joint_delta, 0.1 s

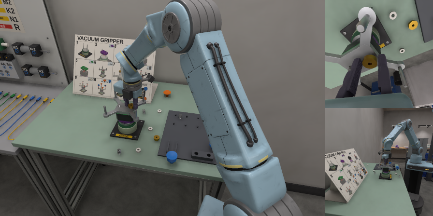R joints 34 39 7 92 -21 58 -128, 542 -273 137, -1 0 -100, -100 3 1, 31. Torso joints 562. Base. Camera 149 261 651, 35 -70 -62, -89 -46 2

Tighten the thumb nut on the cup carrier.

R521504530494472506400481
